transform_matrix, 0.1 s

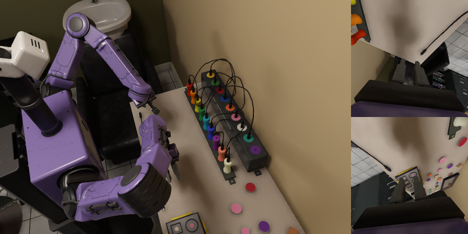R 349 -227 143, 3 -49 -87, 92 -32 21, 24. L 408 178 134, 17 47 -87, -98 2 -19, 24. Base. Camera 240 -655 1006, 22 60 -77, 89 -45 -10
right matrix: 0.386 0.922 0.028 0.349 0.807 -0.323 -0.495 -0.227 -0.447 0.213 -0.869 0.143; gripper: 0.024
left matrix: 0.073 -0.983 0.171 0.408 -0.882 0.016 0.471 0.178 -0.466 -0.185 -0.865 0.134; gripper: 0.024
base: 0.000 0.000 0.000

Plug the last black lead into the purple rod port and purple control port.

right matrix: 0.129 0.991 -0.047 0.299 0.741 -0.128 -0.659 -0.235 -0.659 0.050 -0.751 0.101
left matrix: -0.127 -0.977 0.171 0.382 -0.739 0.208 0.641 0.210 -0.662 -0.045 -0.748 0.094
